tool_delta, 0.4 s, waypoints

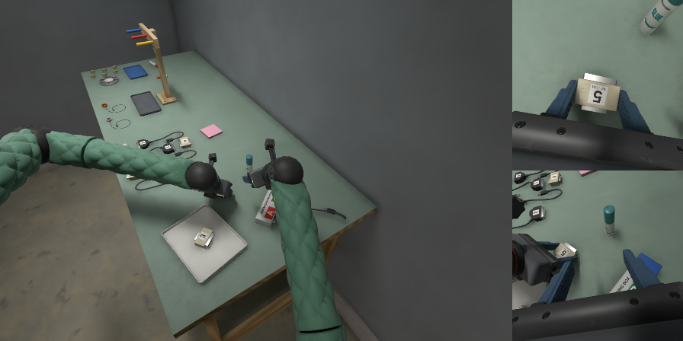R 15 611 595, -33 69 65, 88 -3 48, 74. L -113 729 625, 16 85 49, 95 0 -32, 59. Camera 748, 1 71 71, 100 -2 0

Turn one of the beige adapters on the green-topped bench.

R500500500 L499500502501501499511
